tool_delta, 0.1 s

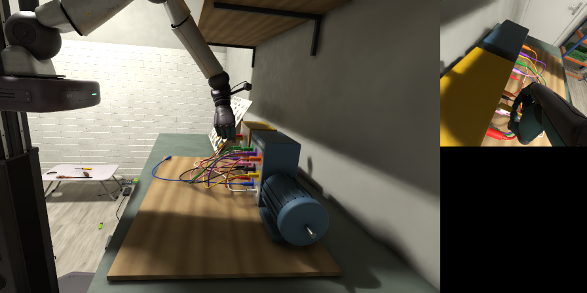R 62 204 835, 25 94 23, 1 23 -97, 0, tips 16 38 106, 19 53 108, 6 44 65, -10 42 58, -22 41 53. Base. Camera 1154, 2 26 97, 100 -6 0

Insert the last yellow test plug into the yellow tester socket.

R498500499500500500500t502507497i502492496m500501498r499501499l500501498 B500500500
